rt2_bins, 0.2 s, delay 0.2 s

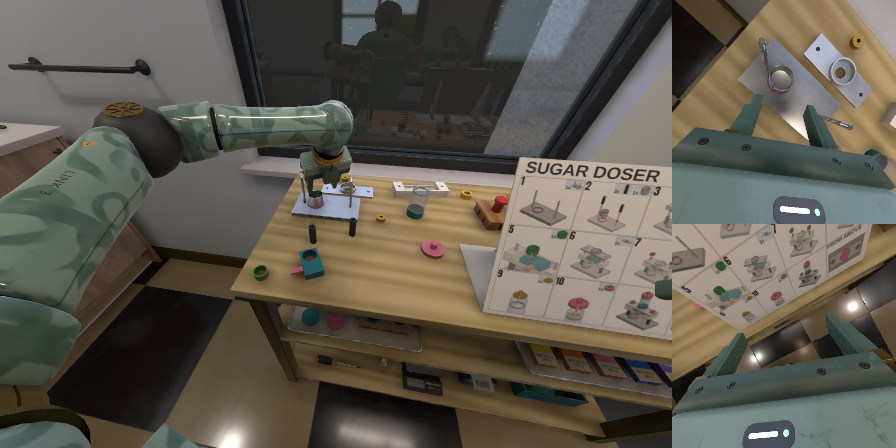R 470 -327 215, 49 -3 -87, -9 -100 -1, 110. L 682 259 109, 34 29 -90, 67 -74 1, 58. Base. Camera 209 31 437, 69 28 -67, 37 -93 0

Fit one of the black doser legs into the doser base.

0 128 128 128 128 128 128 0 109 102 130 130 124 82 120 128 128 128
